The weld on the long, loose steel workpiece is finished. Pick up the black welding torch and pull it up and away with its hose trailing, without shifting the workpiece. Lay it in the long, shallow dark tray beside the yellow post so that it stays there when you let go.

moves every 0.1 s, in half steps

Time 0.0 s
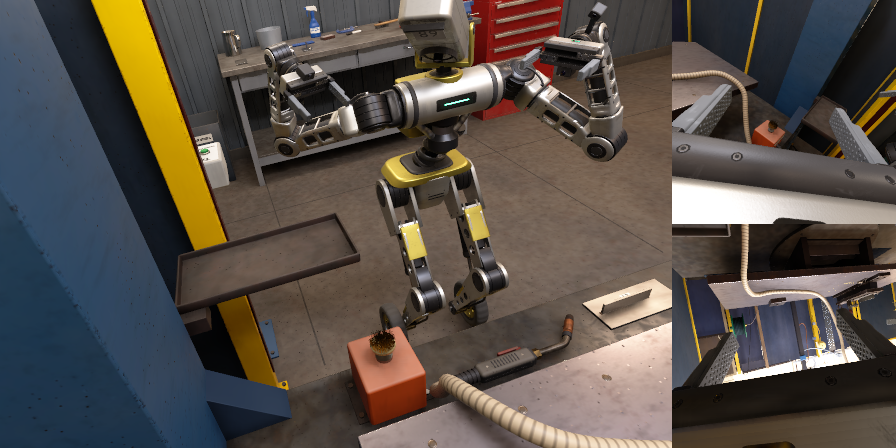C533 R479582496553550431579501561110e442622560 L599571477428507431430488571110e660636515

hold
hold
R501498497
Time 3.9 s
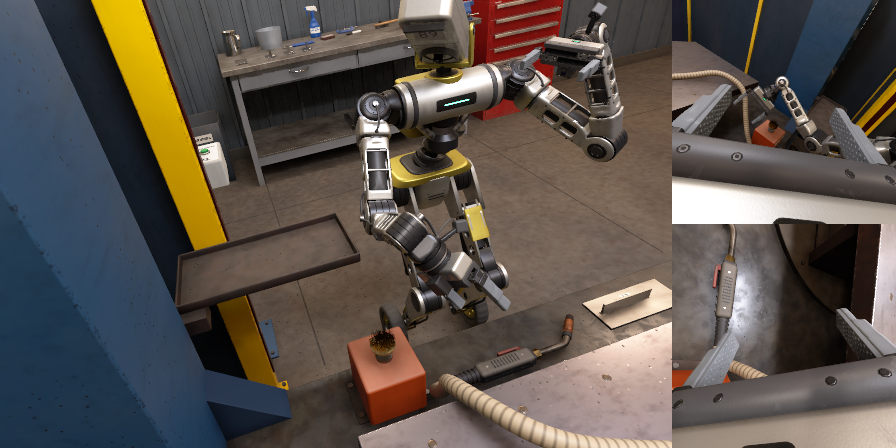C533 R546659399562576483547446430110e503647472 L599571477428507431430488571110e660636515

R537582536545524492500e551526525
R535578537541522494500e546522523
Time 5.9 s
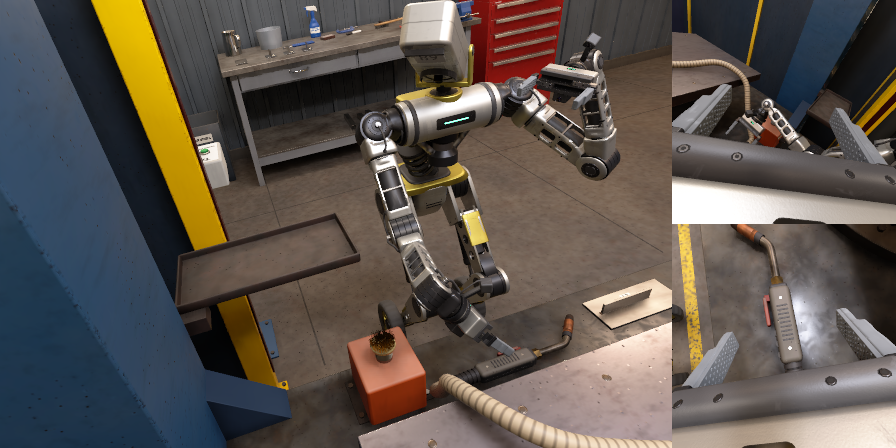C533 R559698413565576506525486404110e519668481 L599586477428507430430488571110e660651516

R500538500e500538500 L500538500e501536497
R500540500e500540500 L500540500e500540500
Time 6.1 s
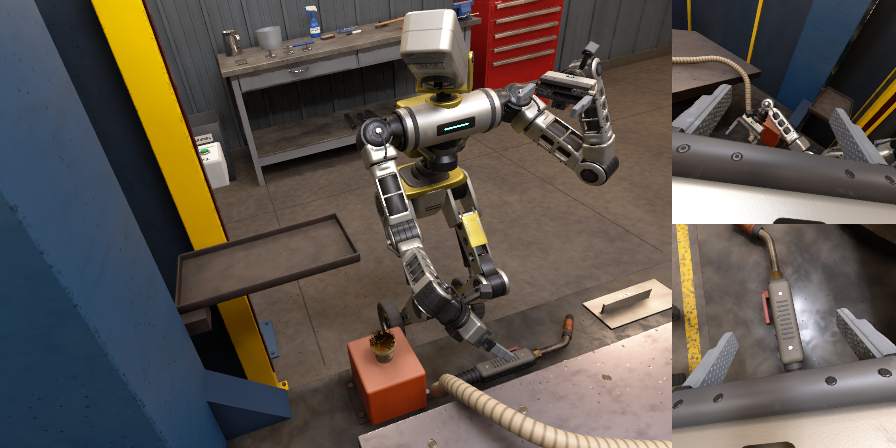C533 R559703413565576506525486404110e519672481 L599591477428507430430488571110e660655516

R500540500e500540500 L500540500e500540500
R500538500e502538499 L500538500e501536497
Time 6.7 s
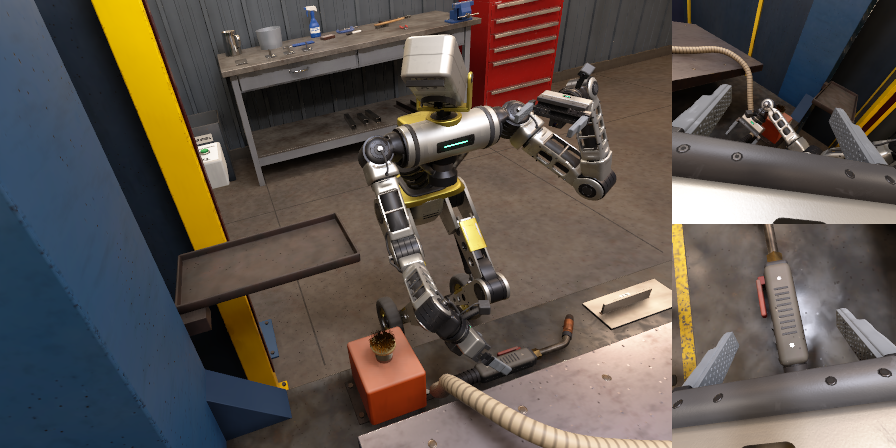C533 R559714413565576506525486404110e519685481 L599602477428507431430488571110e660667515

hold
hold
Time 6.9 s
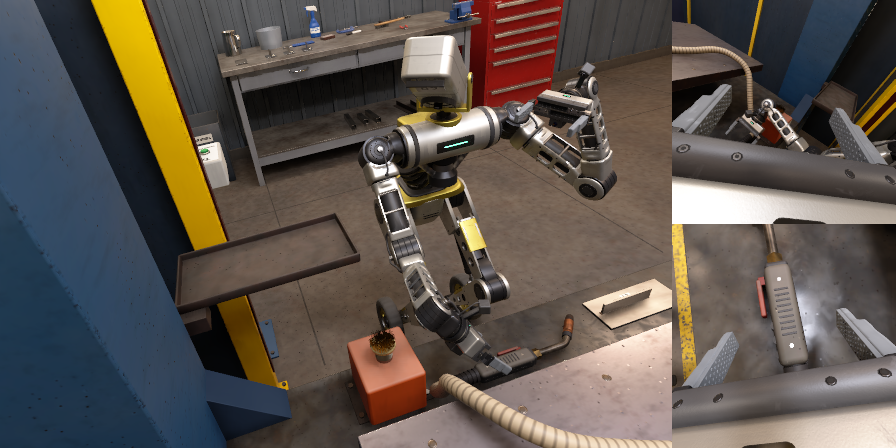C533 R559714413565576506525486404110e519685481 L599601477428507431430488571110e660666515

hold
hold
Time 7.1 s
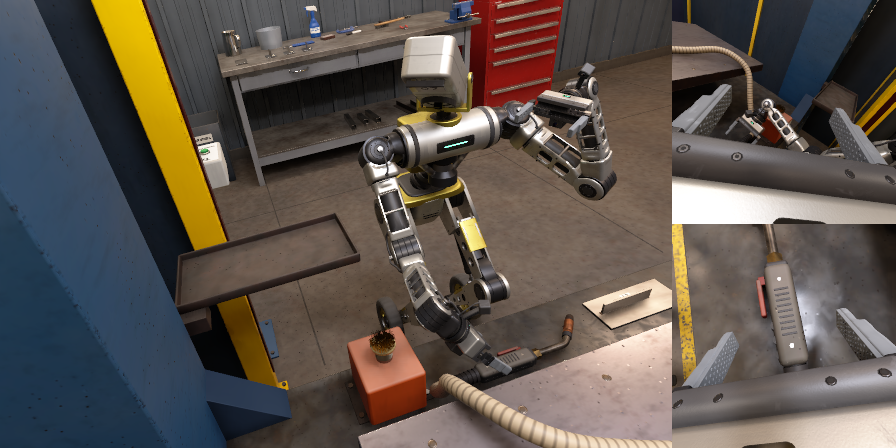C533 R559714413565576506525486404110e519685481 L599602477428507431430488571110e660667515

R496516495509500505460e488490484
R492532488515498508460e478478471
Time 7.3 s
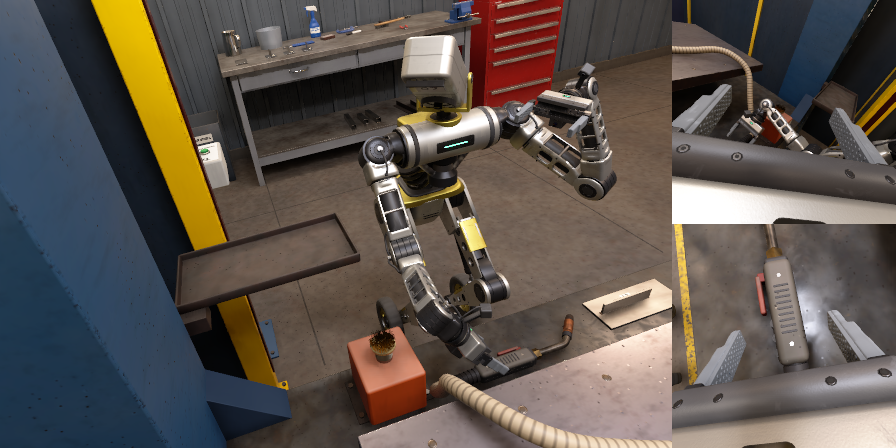C533 R558716413563577509526491404077e518684480 L599602477428507431430488571110e660667515

R492538488513498509474e477474469
R492538493511500508500e479478474
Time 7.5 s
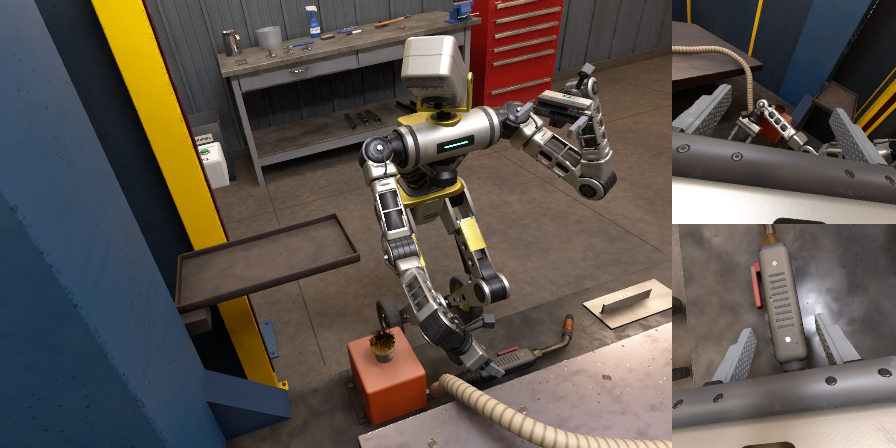C533 R557721412560579514527496404066e516681476 L599602477428507431430488571110e660667515

R493540494508502507500e483484482
R496538495506500504500e487486486
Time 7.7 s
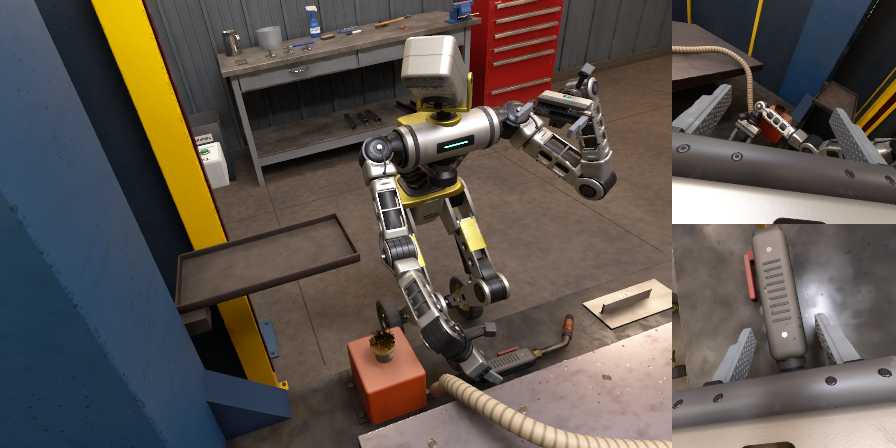C533 R557725411558580516526500404066e514679474 L599602477428507431430488571110e660667515

R499530498503500501500e493490490
R499522498
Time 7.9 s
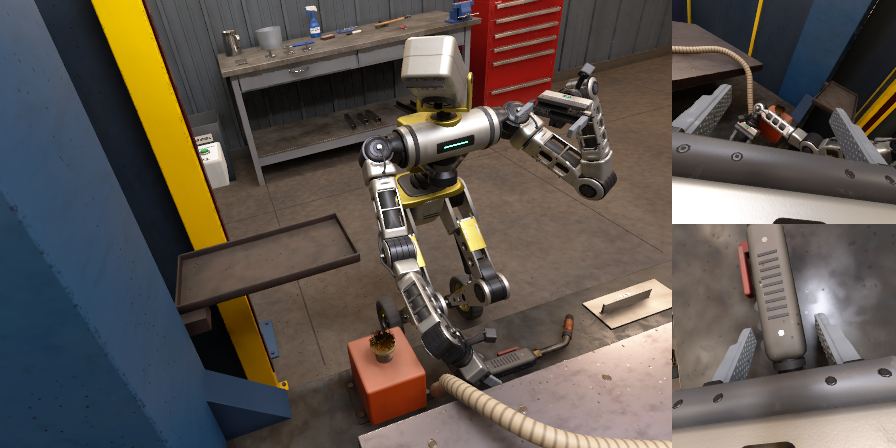C533 R557728411558580517527501404066e513678473 L599602477428507431430488571110e660667515

R500512500
hold
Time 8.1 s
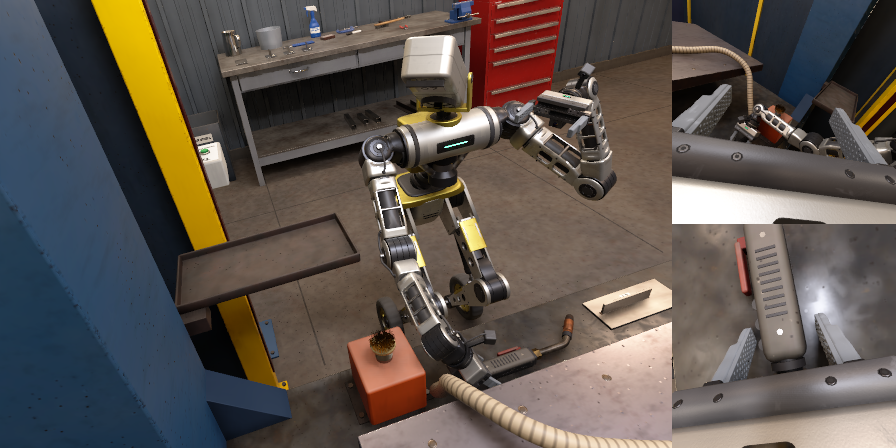C533 R557729411558580516526501404066e513678473 L599602477428507431430488571110e660667515

R500500500
hold
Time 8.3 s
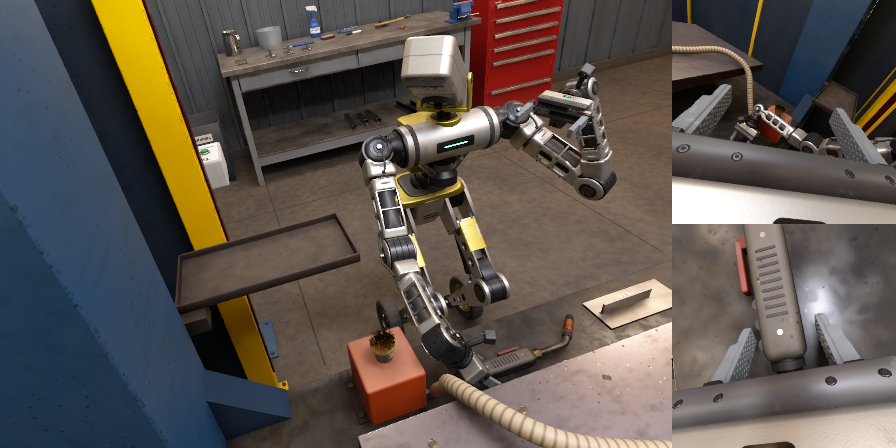C533 R557729411558580516526500404066e513678473 L599602477428507431430488571110e660667515

R500500500500500500460
R500502500500500500460
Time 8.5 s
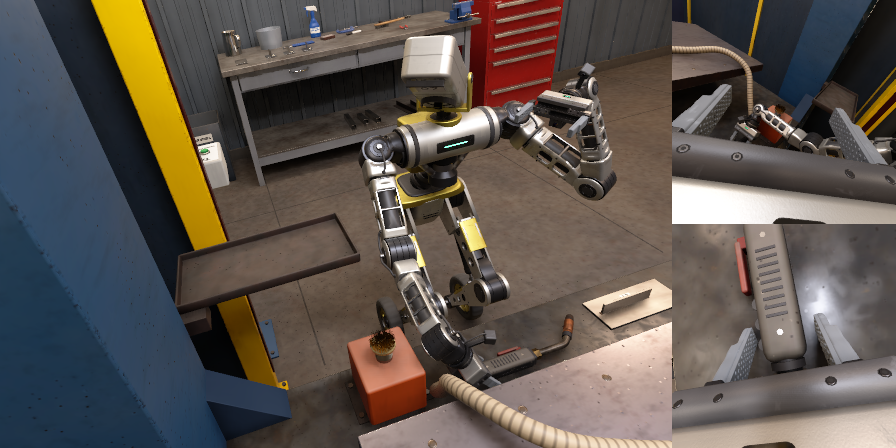C533 R557729411558580516526501404049e513678473 L599602477428507431430488571110e660667515

R500504500500500500460
R501504497500500500490
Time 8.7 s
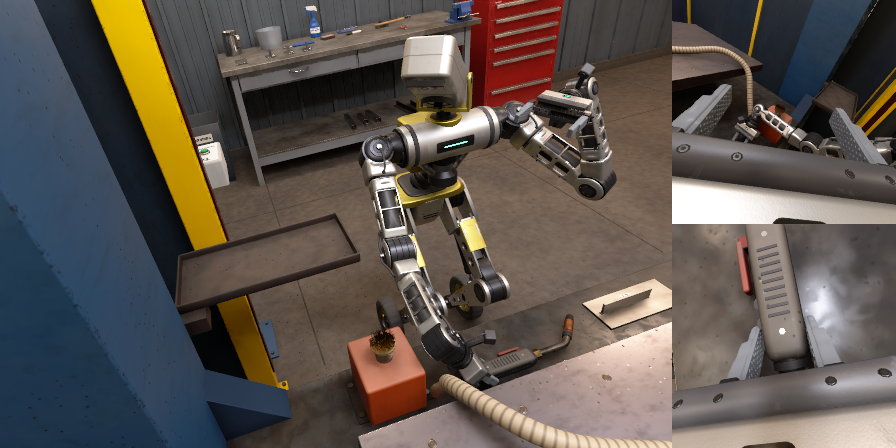C533 R557729411558580517526501404044e513678473 L599602477428507431430488571110e660667515

R501504497498500501490
R499504498498500501490
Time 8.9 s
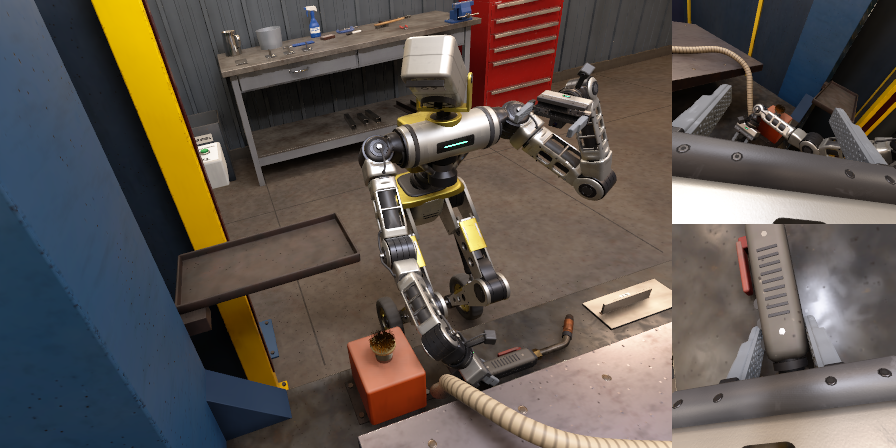C533 R557729411558580517527501404044e513677473 L599602477428507431430488571110e660667515

hold
hold
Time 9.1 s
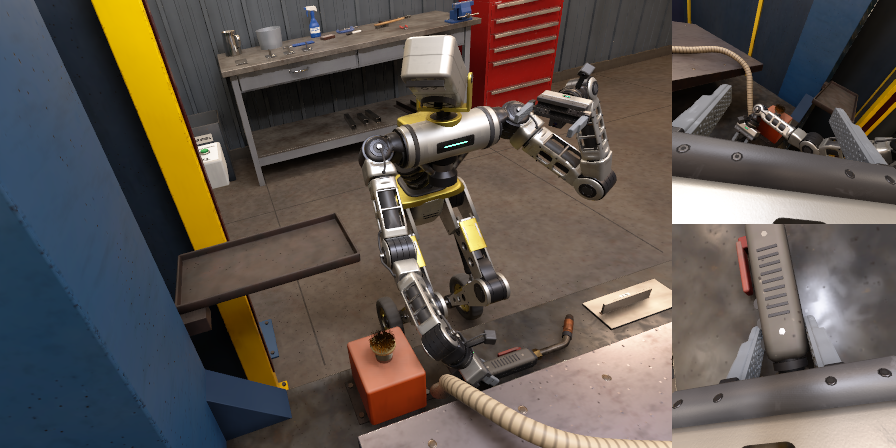C533 R557729411558580517527501404044e513677473 L599602477428507431430488571110e660667515

hold
R500502500 L500498500
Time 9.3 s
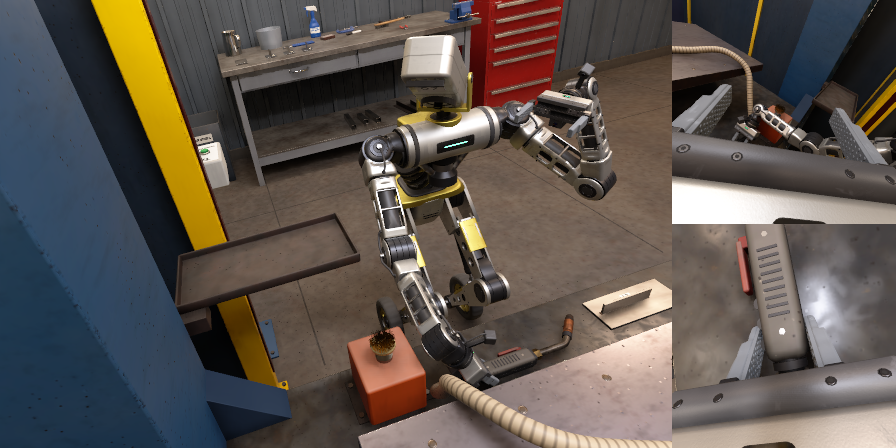C533 R557729411558580517527501404044e513677473 L599602477428507431430488571110e660667515

R500494500e501492502 L500492500e500490500
R500482500e502480499 L499480498e501480502
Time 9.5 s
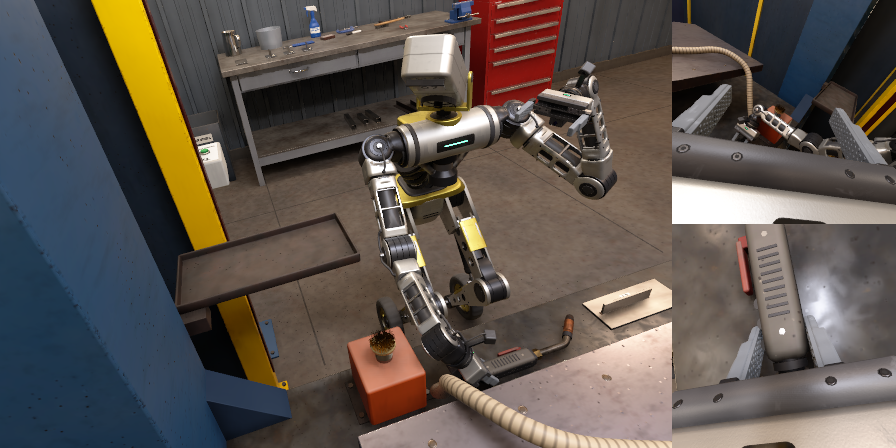C533 R557729411558580516526501403044e513677473 L599600477428507431430488571110e660666515

R501466497e501466497 L500470500e501470502
R503448496e500458496 L501460502e502460499
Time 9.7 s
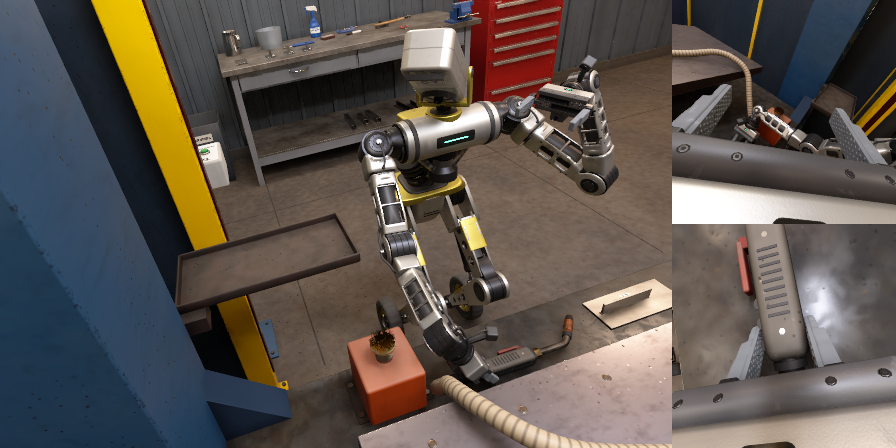C533 R557727411556581516526501404044e513674473 L599597477428507431430488571110e660662515

R501436497e498456496 L501452502e502452495
R499432498e496458497 L499450503e502450495
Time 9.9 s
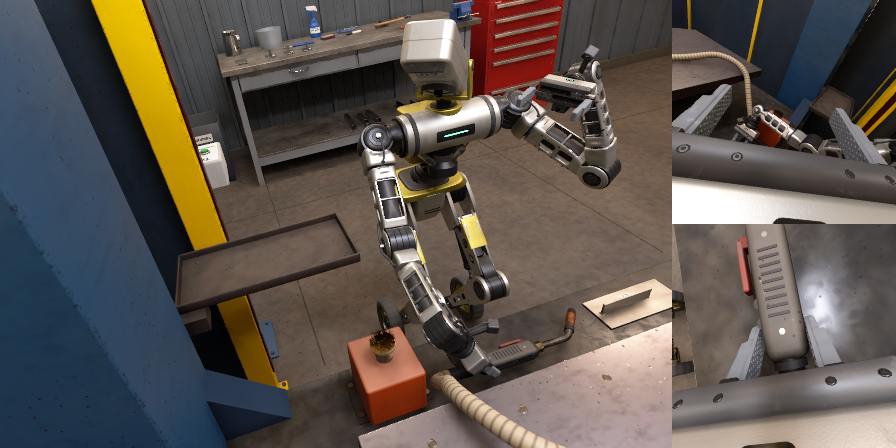C533 R557721411556581516526500404044e513670473 L599592477428507431430488571110e660657514

R497440499e496458497 L499456503e501456497
R499448498500500496500e496458497 L501460502e501462502
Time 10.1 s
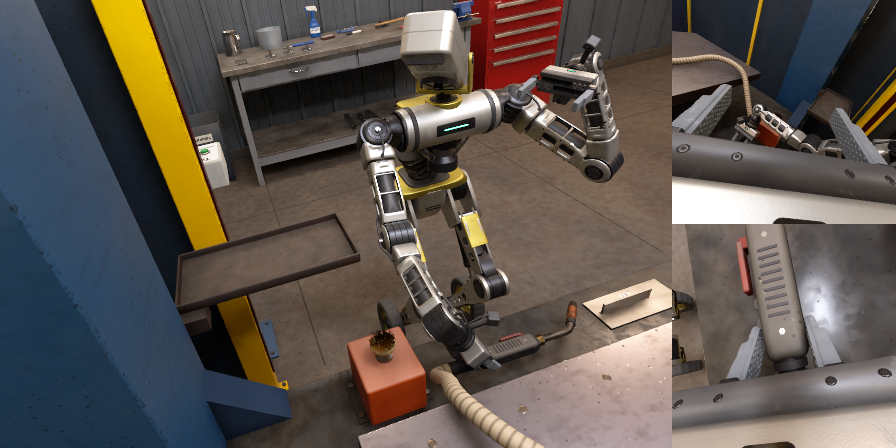C533 R556714411557581516526501404044e513665473 L599586477428507431430488571110e661651514

R500452500e497458499 L501462502e498462501
R500452500e499458498 L499460503e500460500
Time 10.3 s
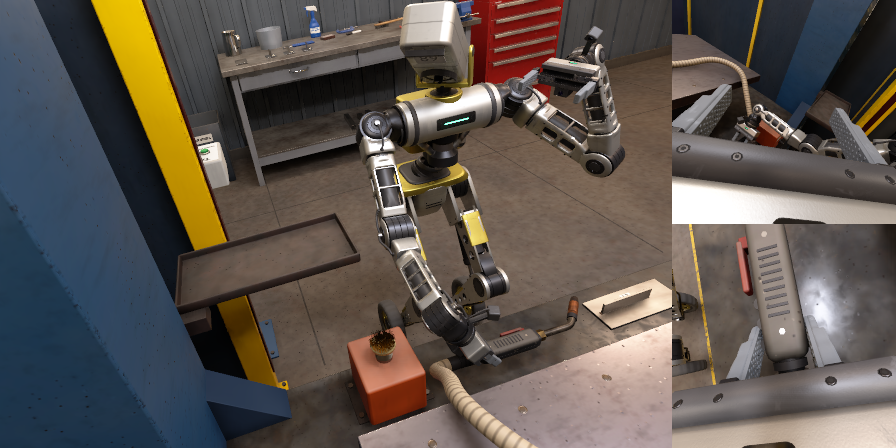C533 R557709411557581516526501403044e513661473 L599581477428507431430488571110e660647514

R500450500e499458498 L499458503e500458500
R500452500499500494500e497458499 L501460502e499462503
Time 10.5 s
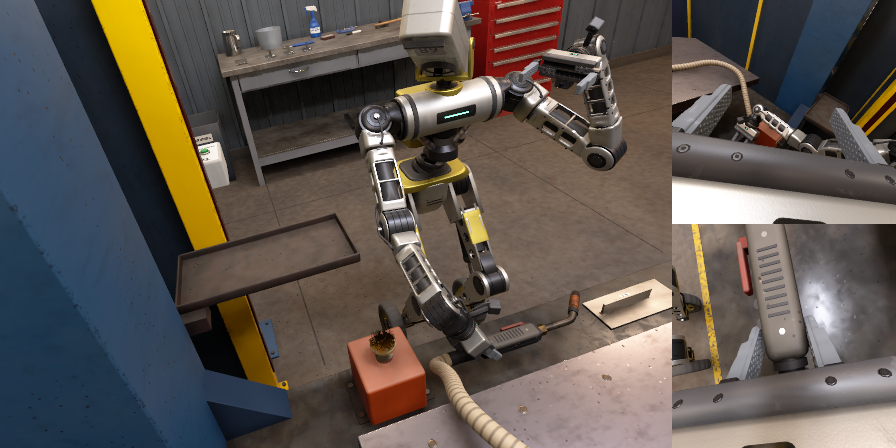C533 R557705411557581517526501404044e513656473 L599577477428507431430488571110e661642514

R499448498e497458499 L501458502e500458500
R499452498e498460501 L499458503e500460500
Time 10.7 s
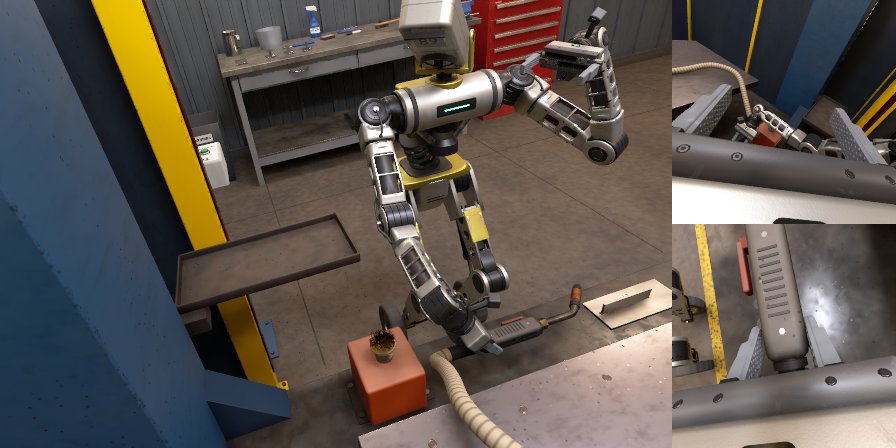C533 R557700411558580517526501403044e513651473 L599572477428507431430488571110e660638514

R499452498e498460501 L499460503e500460500
R500452500e498460501 L501460502e499462503
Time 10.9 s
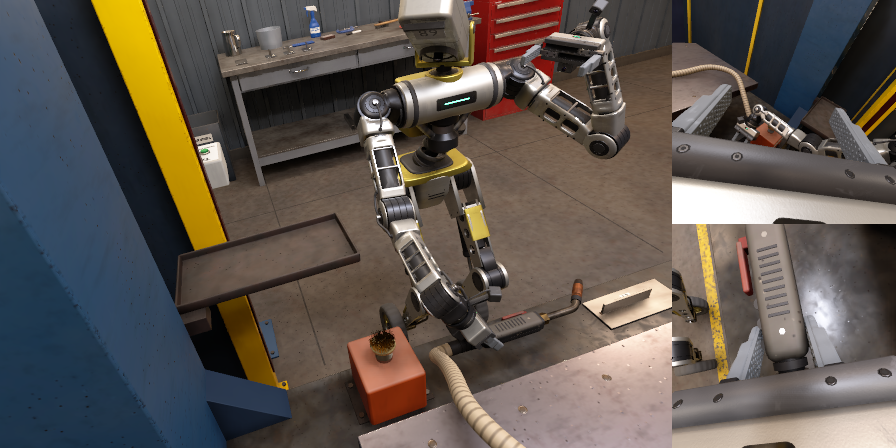C533 R557696411558580517526502403044e513646473 L599567477428507431430488571110e660633514

R499450498496500495500e498460501 L501458502e500458500
R499450498e498460501 L499456503e500458500
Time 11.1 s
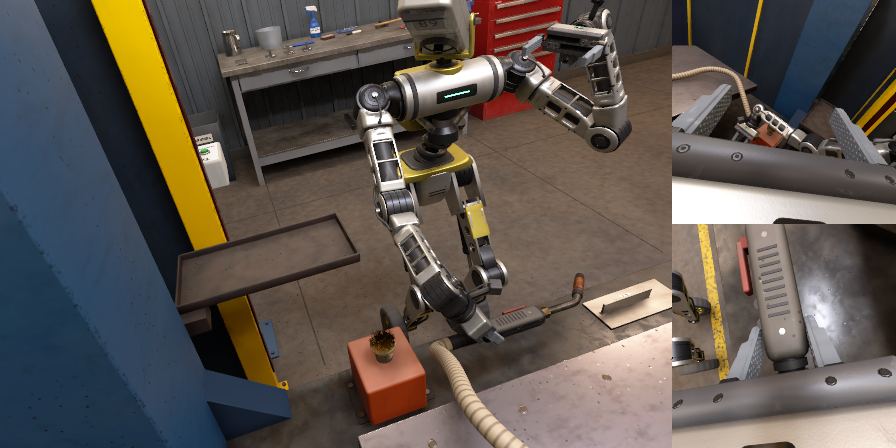C533 R557692411558580517526501404044e513641473 L599564477428507431430488571110e660629514

R500446500e498458501 L499454503e502454499
R500446500e498458501 L499454503e502456499
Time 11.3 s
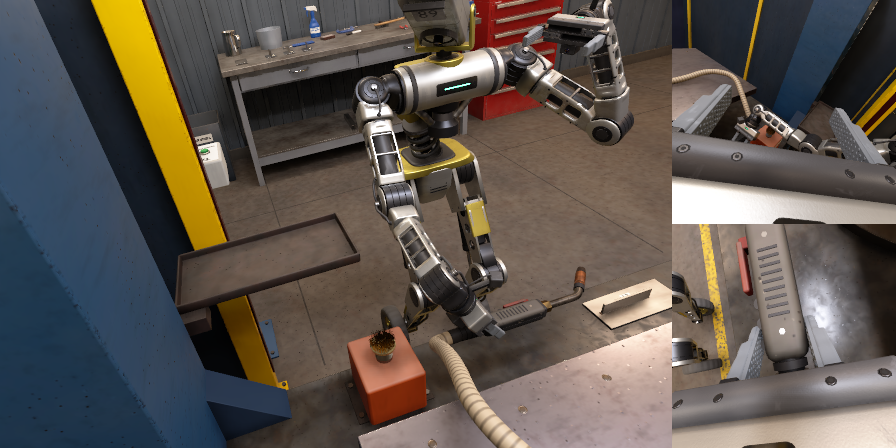C533 R557686411558580517526501404044e513637473 L599557477428507431430488571110e660624514

R500448500e497456499 L501458502e500458500
R499456498e497456499 L501464502e497466504
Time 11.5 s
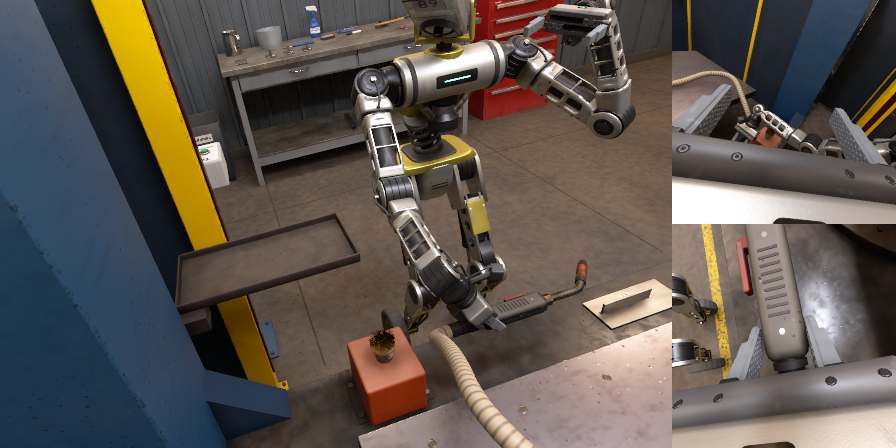C533 R557682411558580517526501404044e513632473 L599554477428507431430488571110e660619514

R499466498e499462498 L499474503e496476506
R499478498e500480500 L499484503
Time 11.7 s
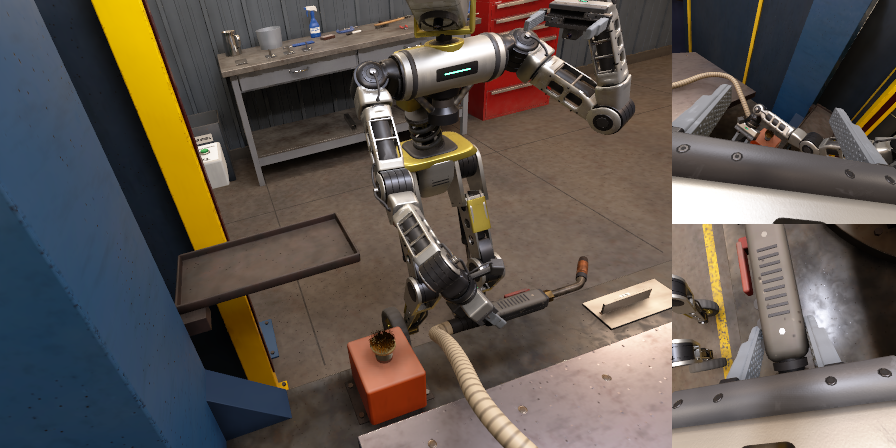C533 R557679411558580517526501404044e513627473 L599551477428507431430488571110e660616515

Re500496500
R499490498
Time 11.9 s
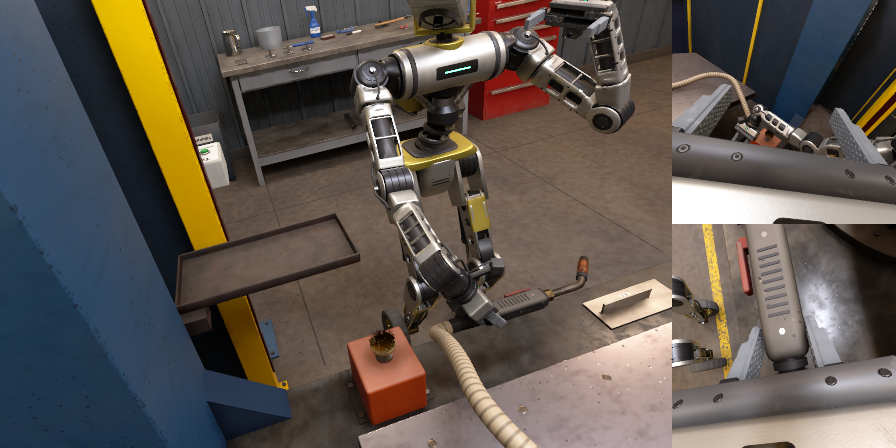C533 R557679411558580517526501404044e513626473 L599551477428507431430488571110e660615515

R499488498496500495500
hold
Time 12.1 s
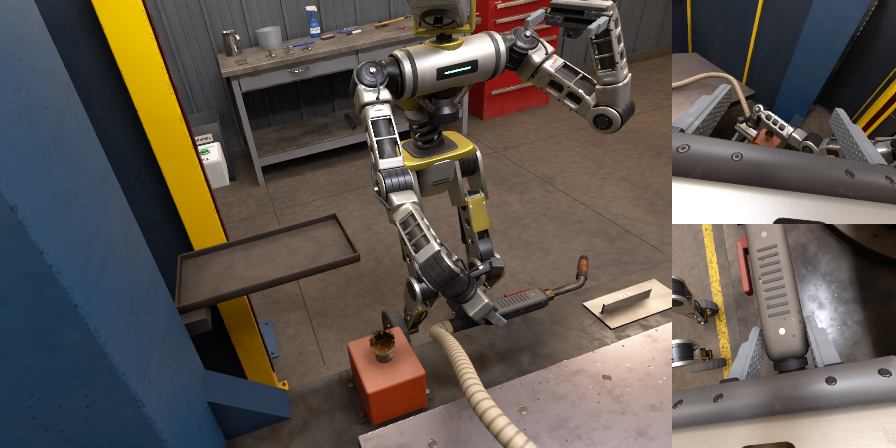C533 R557678411558580516526501404044e513626473 L599550477428507431430488571110e660615515

hold
R498446501494490496500
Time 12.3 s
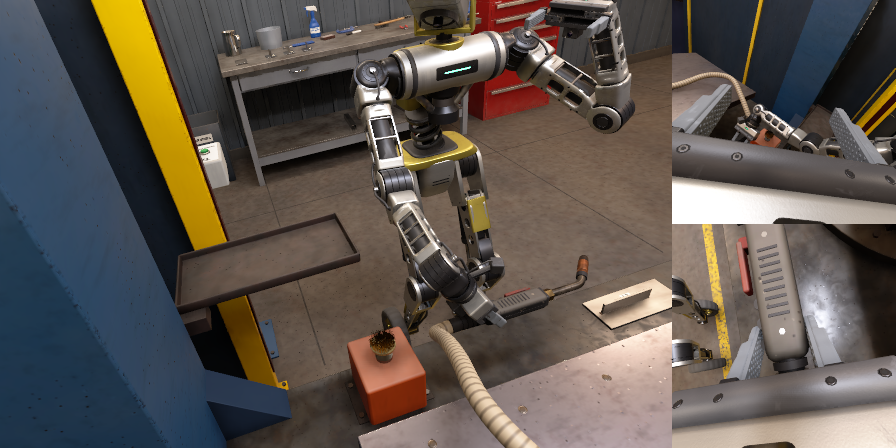C533 R557678411558580516526501404044e513626473 L599550477428507431430488571110e660615515

R497402504494476496500e485484478
R499382503493470494500e480466467
